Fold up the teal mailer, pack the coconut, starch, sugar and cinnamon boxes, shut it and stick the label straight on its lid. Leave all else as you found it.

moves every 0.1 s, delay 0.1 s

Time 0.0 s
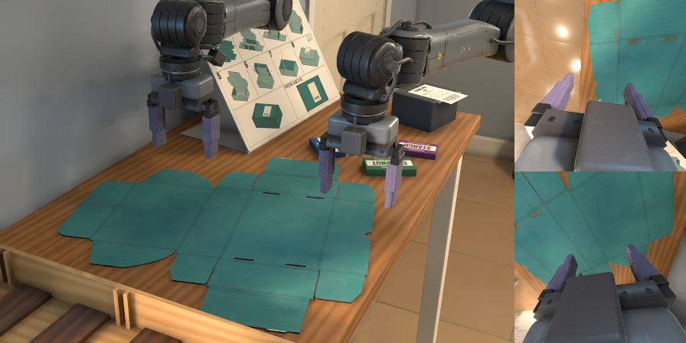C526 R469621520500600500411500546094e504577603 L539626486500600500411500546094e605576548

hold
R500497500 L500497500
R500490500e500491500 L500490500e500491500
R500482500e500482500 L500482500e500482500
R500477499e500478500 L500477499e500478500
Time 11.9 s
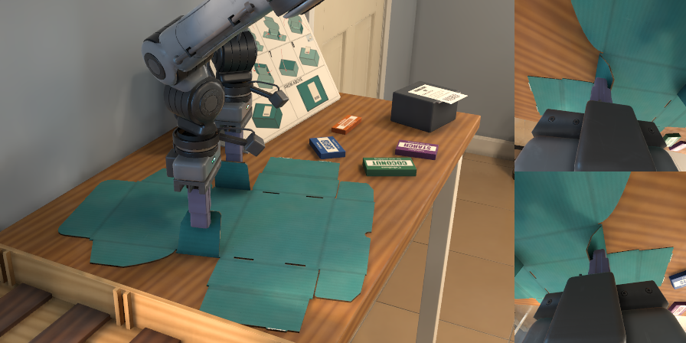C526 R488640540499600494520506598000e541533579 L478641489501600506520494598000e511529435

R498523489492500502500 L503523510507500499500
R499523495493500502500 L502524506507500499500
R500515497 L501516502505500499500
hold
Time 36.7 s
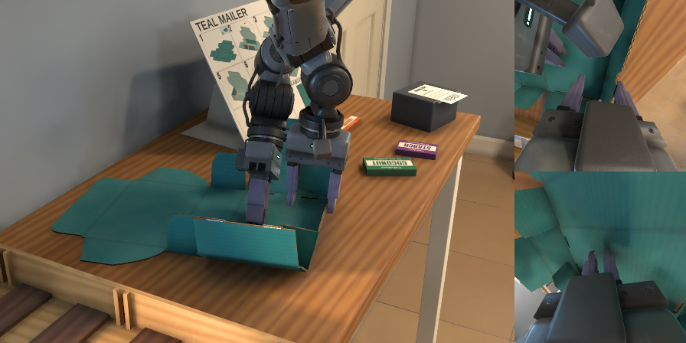C526 R499650508487582444517558580015e556546580 L522637499493600502597507477056e510527437

L504504498500500499460
L508507497499500498460
L508507497499499497460
L506506498499499496500
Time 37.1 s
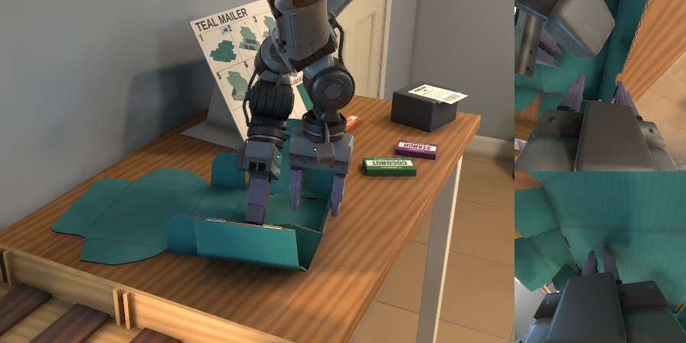C526 R499650508487582444517558580015e556546580 L524639499495600501597505477052e511528437

L503505498499500497460
L502504499499500498469
hold
L500502499
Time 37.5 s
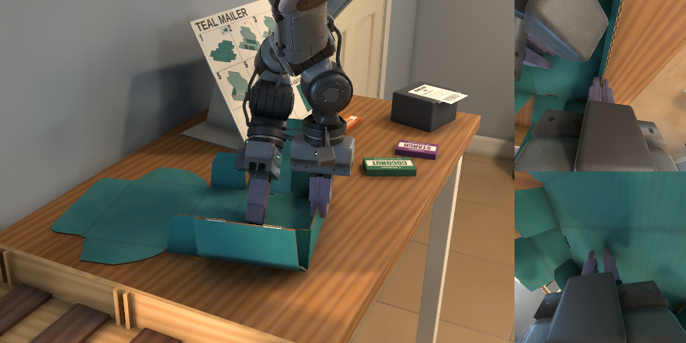C526 R499650508487582444517558580015e556546580 L526640498499600500597501477003e511529438

hold
hold
R506502499503493501540 L501504499
R506496499506485503540 L501506499
R506492501507482503540e483487501
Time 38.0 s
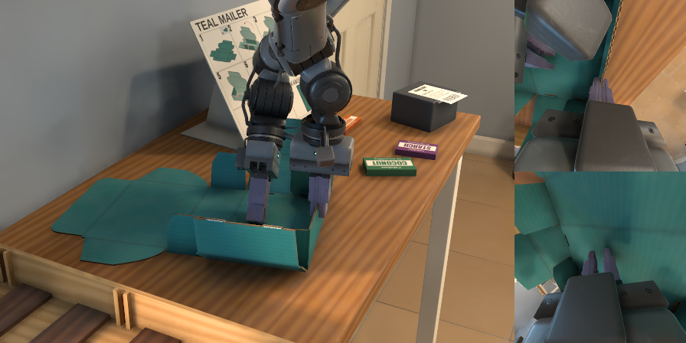C526 R499649508489583445510556583016e556545580 L525640498499600500597501477003e511529438

R502488503507483503540e482485502
R497487506506483504540e482485500
R494490506506483504536
R492492509507483504500
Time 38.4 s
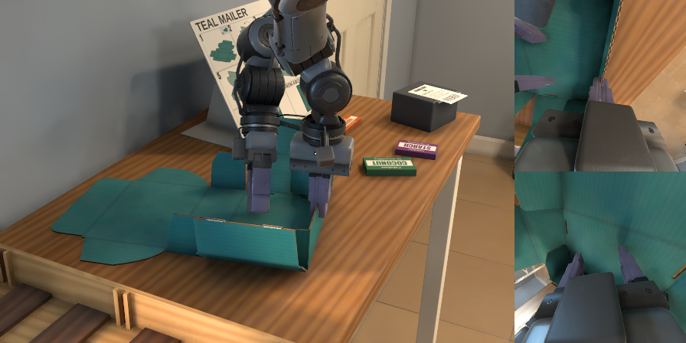C526 R499644510499589453481546587079e546538580 L525640498499600500597501477003e511529438

R491493510507483504500
R490493511507483504500
R490493511506484503500
R490493510506484503500
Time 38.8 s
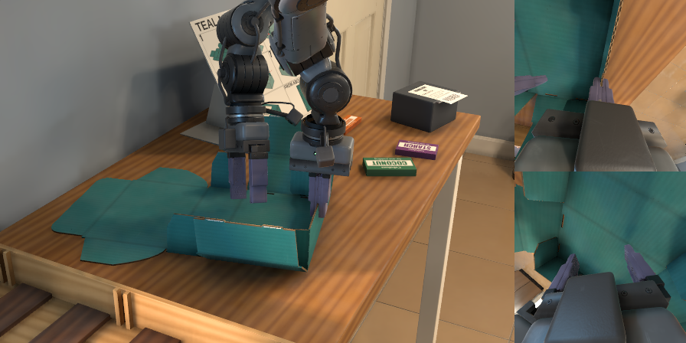C526 R495641514504593463457535583086e539532576 L525640498499600500597501477003e511529438

R490494511507483504500
R490495511507483504500
R491496512507483504500
R491497512506483504500
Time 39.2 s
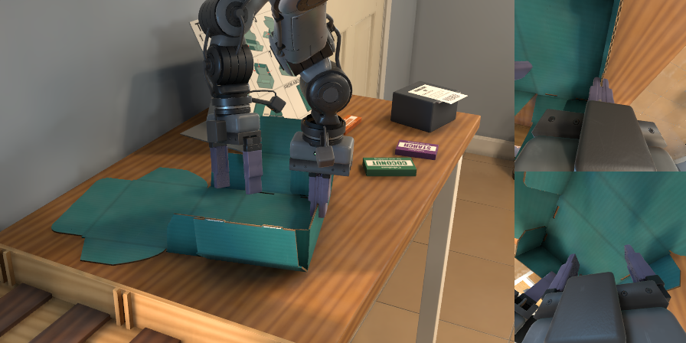C526 R490638519506596474434524572086e534527571 L525640498499600500597501477003e511529438

R492498513506484504500
R493500514507484504500
R494502515507483504500
R495504515507483504500
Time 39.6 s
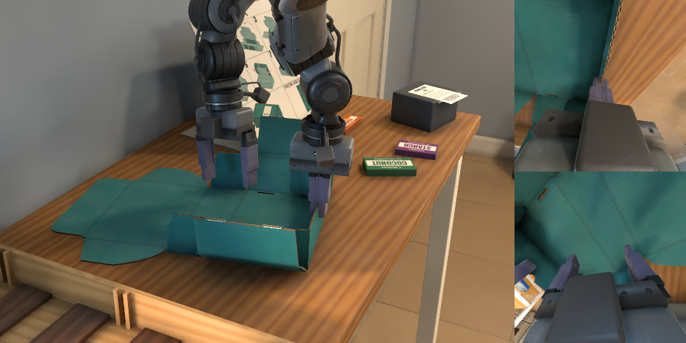C526 R487638525506599485417513554086e531523568 L525640498499600500597501477003e511529438

R496505516507484504500
R496505516506484504500e495494495
R497506517506484504500
R499506520506486503500
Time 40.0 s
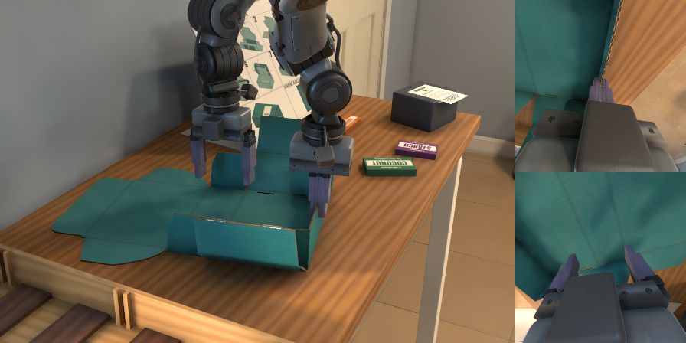C526 R485640531502600495407504535086e529522566 L525640498499600500597501477003e511529438

R502506524504490502500
R505506528502495501500
R508506527
R509504516
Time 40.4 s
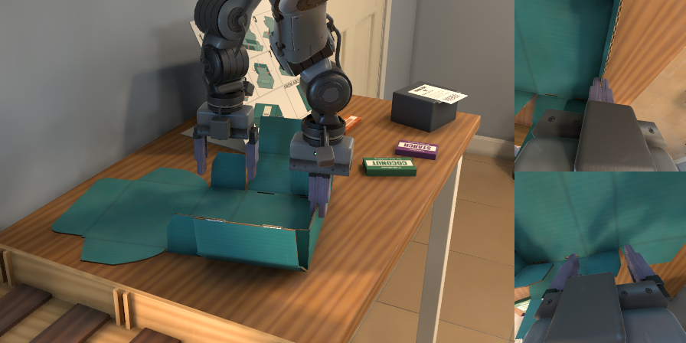C526 R486643542500600500403500523086e530521570 L525640498499600500597501477003e511529438

R510501504500500500500
R508500498
R505500499
R505501498
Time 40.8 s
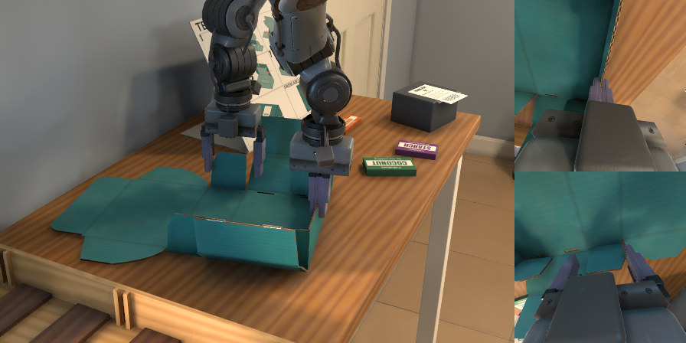C526 R489643544499600500403499523087e531520575 L525640498499600500597501477003e511529438

hold
hold
R507497499
R510492498
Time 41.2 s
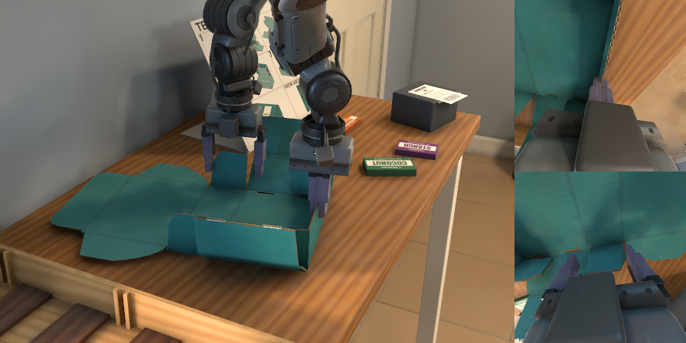C526 R489643544499600500403499523087e531520575 L525640498499600500597501477003e511529438

R514488497
R518486495
R524486495e500489516
R528489494 L501506499500498500500
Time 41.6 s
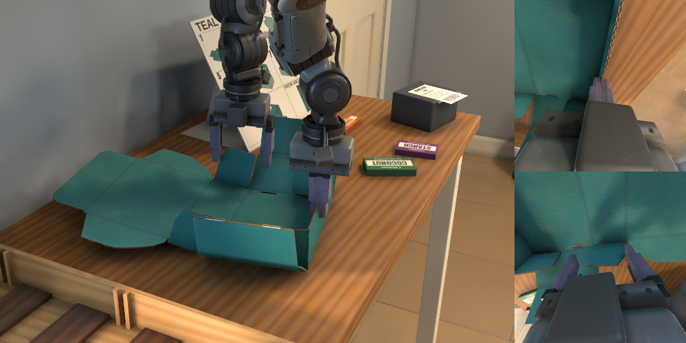C526 R494636543498600500403498523087e531515583 L526640498500600500597500476003e511529438

R532493493
R535497492
R534501492
R530505493
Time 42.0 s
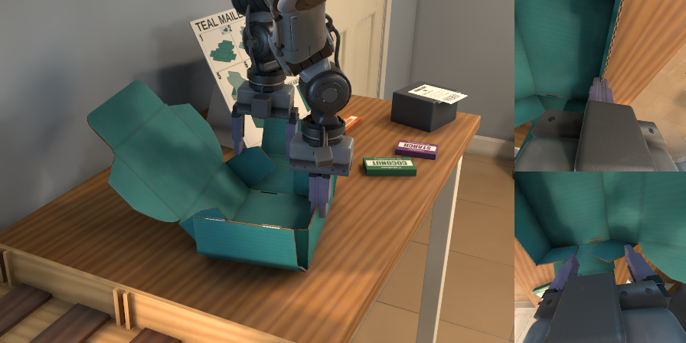C526 R504632540497600501403497523087e533514588 L526640498500600500597500476003e511529438

R520507496
R511507498
hold
hold
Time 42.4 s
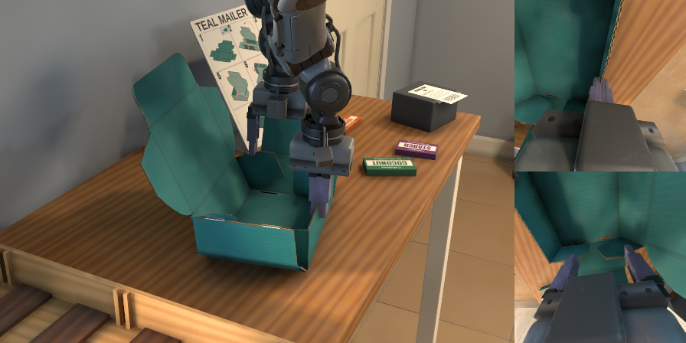C526 R510632539497600501403497523086e534514590 L526640498500600500597500476003e511529438

R518508497499500496500e501503499
R528510494
R524511495499500496500
R512508498
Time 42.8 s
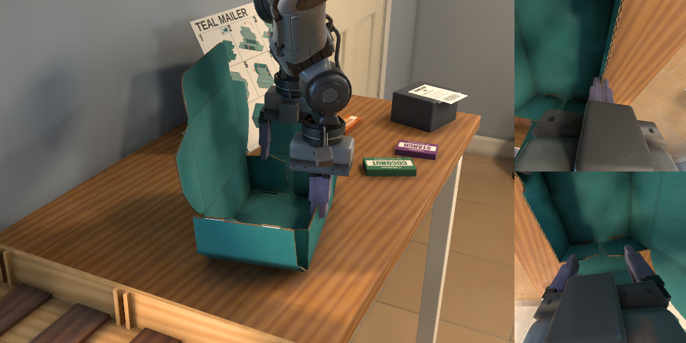C526 R516634537499600500403499523086e535515591 L526640498500600500597500476003e511529438

R507507499
R507508499
hold
hold
R507508499499500498493 L500506499500498500540
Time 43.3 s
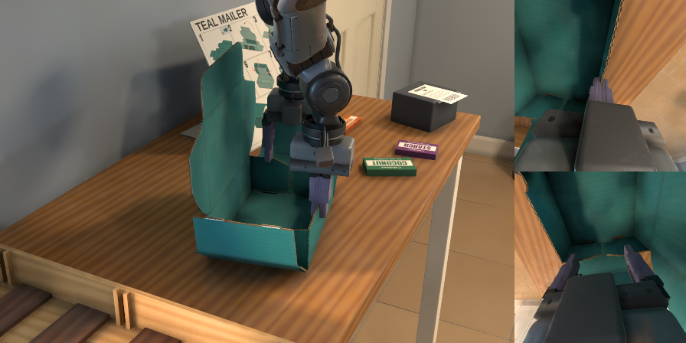C526 R517634537500600500403499523085e535516591 L526640498500600500597500476003e511529438

L500506499500498500540
L500506499500498500540
L500506499500498500540
R505507500 L501506499500498500540
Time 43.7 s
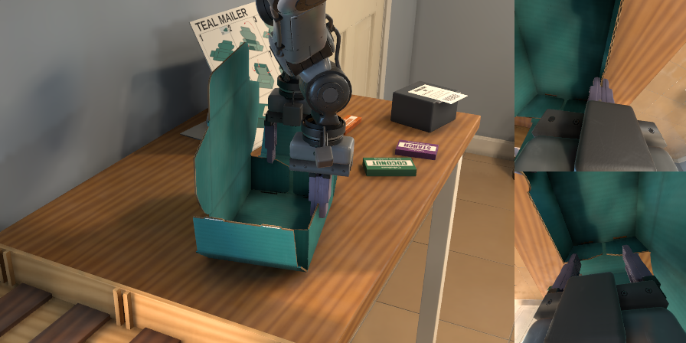C526 R517635537501600499403501523078e535516591 L525641498500600500597500476018e511529438

L503502500500498500538
L501500500500499500500
hold
hold
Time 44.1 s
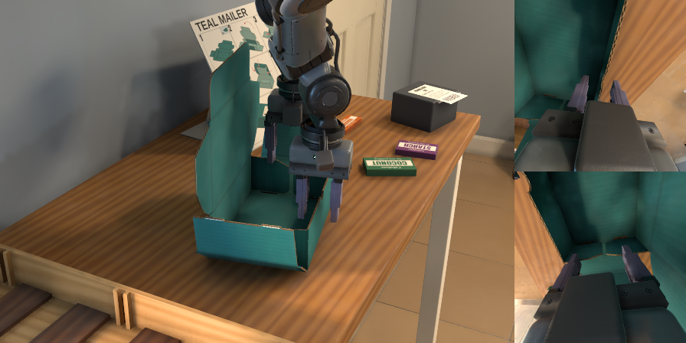C526 R517635537501600499403501523079e535516591 L525641498500600500597500477052e512530438

hold
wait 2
L502500499
hold
L501492499
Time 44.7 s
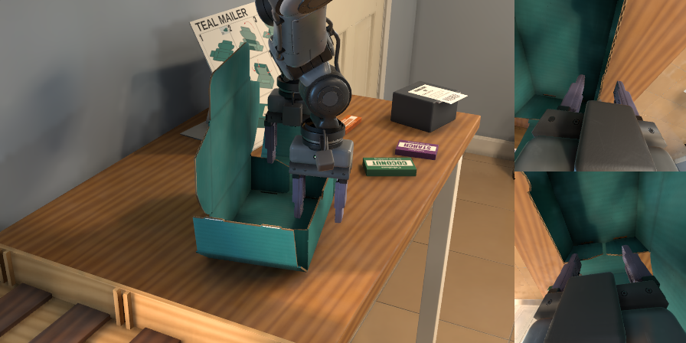C526 R517635537501600499403501523078e535516591 L526641498500600500597500478056e512530438

L501478500
L499471496501497499500
L497472489504492498500e489485473
L496476482506489497500
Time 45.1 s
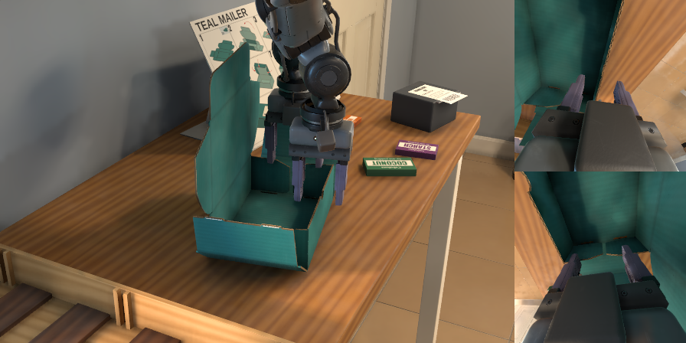C526 R517635537501600499403501523078e535516591 L525630496501600503599500483056e508524431

L495479480508486497500
L494482479508485496500
L493483479508485496500
L492484479509485496500
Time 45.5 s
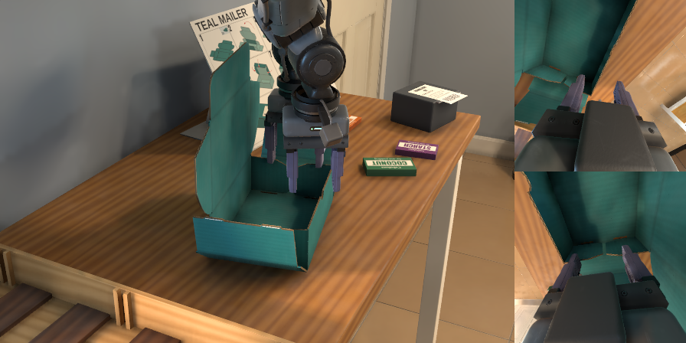C526 R517635537501600499403501523079e535516591 L522622488504599514600496502056e508521415

L491486478509485496500
L490489477509484496500
L489491477509484496500e517488459
L487494477508485496500
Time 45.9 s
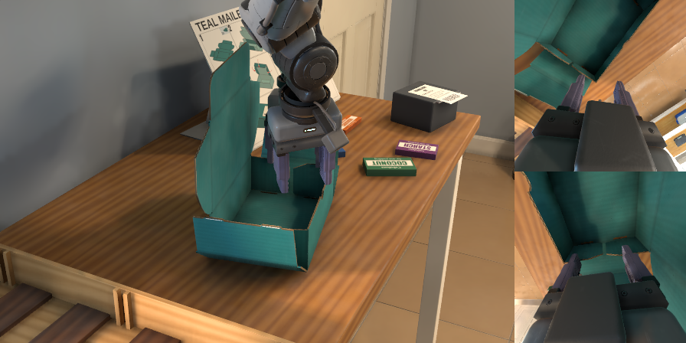C526 R517635537501600499403501523079e535516591 L517616477504595530595487527056e515515390

L484496477508485496500
L484498476509485496500
L483498476509485497500
L484499476509485496500
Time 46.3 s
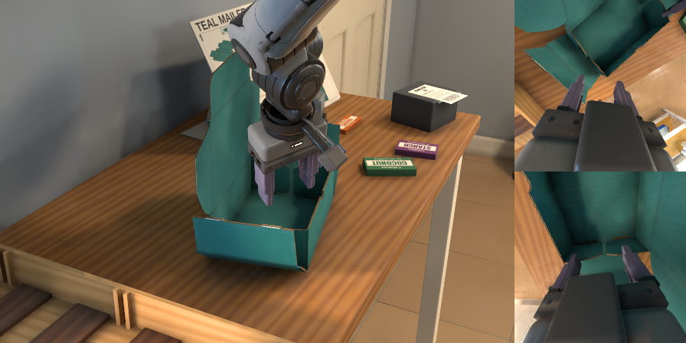C526 R517635537501600499403501523078e535516591 L510614468501591541587479544056e522512379

L483499476509484496500
L483499475508484496500
L483498476508485497500
L484500477508485497500
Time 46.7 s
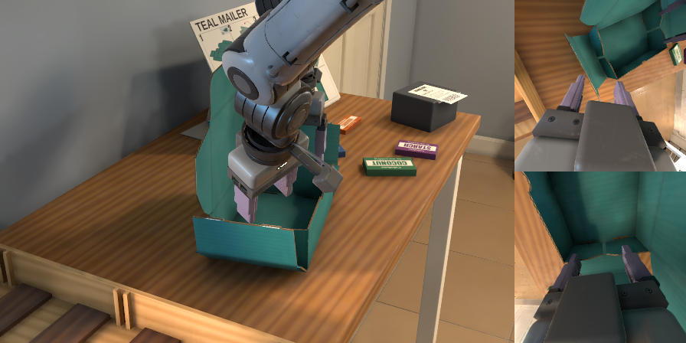C526 R517635537501600499403501523078e535516591 L501613456494584553571466561056e533508367

L485503480509484496500
L487507484509485496500
L489511487508485496500
L491515490508484497500e505509501
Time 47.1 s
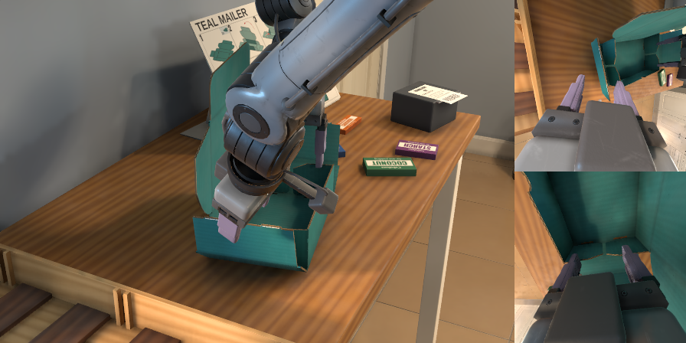C526 R517635537501600499403501523078e535516591 L495615450487578561556455570056e537508364

L493520494509484497500e503512504
L496524498509485496500
L498527501508485496500
L499528502508485497500
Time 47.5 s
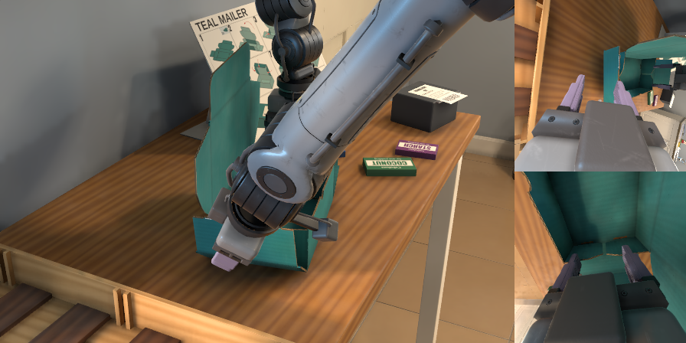C526 R517635537501600499403501523078e535516591 L492626448474570567533441574056e539516366

L498527503508486497500
L499520502505489498500
L500509501502495499500
hold
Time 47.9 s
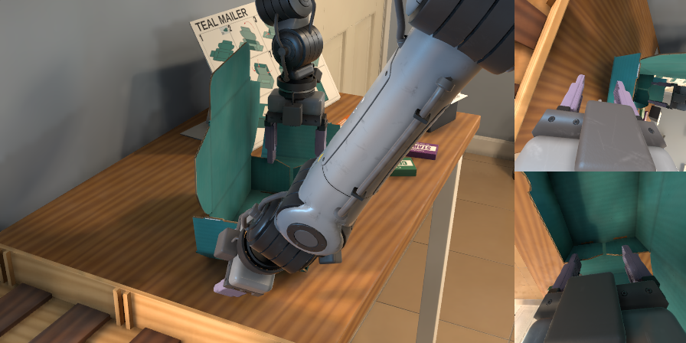C526 R517635537501600499403501523078e535516591 L491634449466565568519434573056e542524371

L501500499
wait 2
L502501499
L503501499
hold
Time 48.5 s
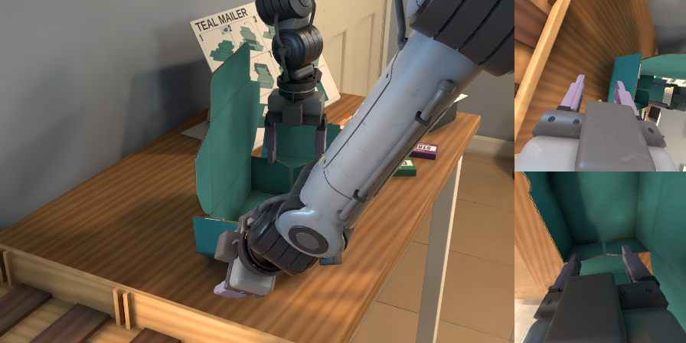C526 R517635537501600499403501523078e535516591 L491634449466565568519434573056e542524370

hold
hold
L506504515501500500500
L510508531502500499500
L512506536502500499500
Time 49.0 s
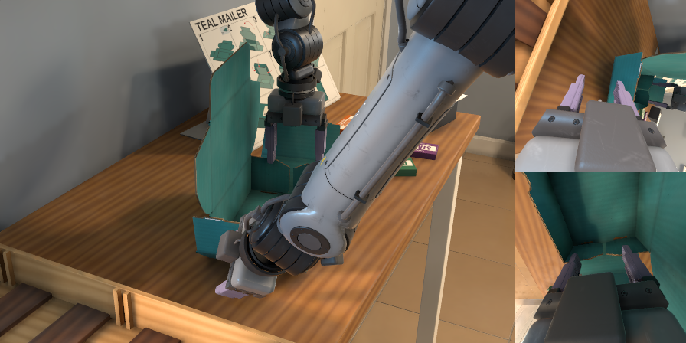C526 R517635537501600499403501523078e535516591 L492635451466565568520434573056e542525371

L509501532502499500500e496511512
L510495532500500500500
L511490535498500500500
L511490534494500501500
